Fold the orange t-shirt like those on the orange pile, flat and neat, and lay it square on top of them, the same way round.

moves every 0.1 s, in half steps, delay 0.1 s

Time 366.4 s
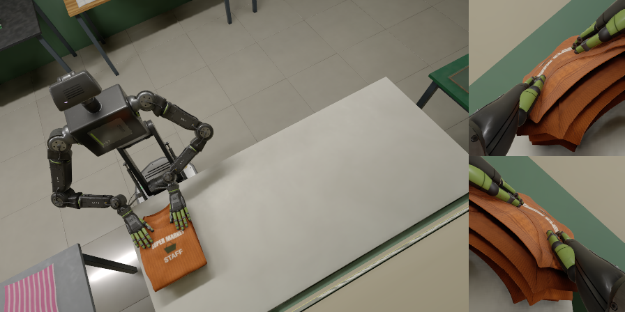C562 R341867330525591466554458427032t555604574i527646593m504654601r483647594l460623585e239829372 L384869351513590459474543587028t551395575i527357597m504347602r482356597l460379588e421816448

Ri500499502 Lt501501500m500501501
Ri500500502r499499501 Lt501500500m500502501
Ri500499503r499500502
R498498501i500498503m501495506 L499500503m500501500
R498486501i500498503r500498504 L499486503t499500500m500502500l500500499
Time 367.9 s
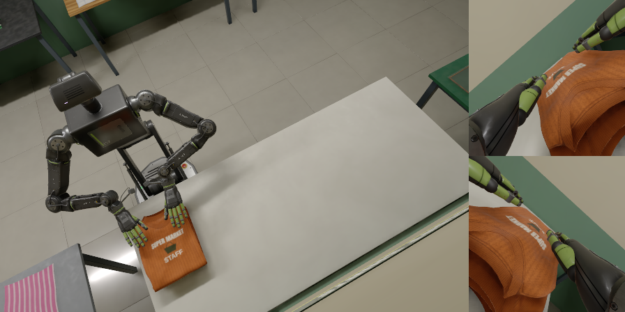C562 R340845329521594473556466425030t555604574i527644596m504653602r483641603l460623585e239821364 L385847351510594467474535590029t555396574i527357597m504347602r482356598l461379588e427805445

R492440493511498507500 L510438506514502504500
R489440493512498509500 L512438505514502504500
R485440490512498509500 L515440505515500503500
R484442488510500510500 L517440506514500504500
R481444488510500510500r500499500 L518442508514502504500
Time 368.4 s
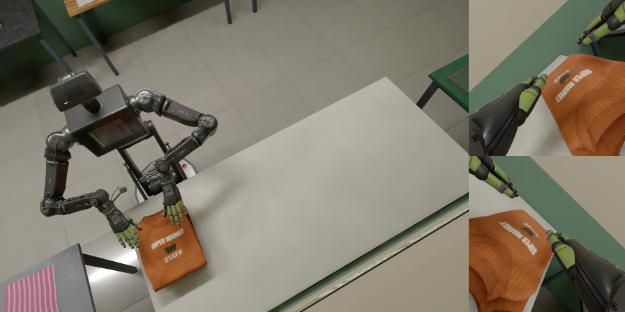C562 R337828327512598484560480422030t555604574i527644596m504654602r483642601l460623585e243810354 L389829353506598480473520594029t555396574i527357597m504347602r482356598l461380589e432791443

R482444489511498507500r500503496 L519444510514502504500
R481446488511498507500 L521446509513500502500
R481450488509500508500 L521448509513500502500
R480452489508500507500 L521450509511502503500e508460502
R480454489508500507500e503466485 L520452511511502503500e506464503
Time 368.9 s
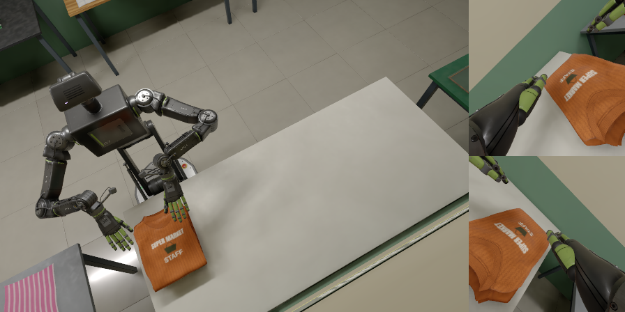C562 R332816324506600493562491422030t555604574i527644596m504654602r483642601l460623585e244803350 L394816355503600491474509596029t555396574i527357597m504347602r482356598l461380589e434784443

R480458489508500507500 L519456510511500503500
R481460488508500507500 L518460508508500502500
R482466489506498506500 L517466509508500502500
R483468491505498504500 L517468509508500502500
R487478494504500502500 L513476506
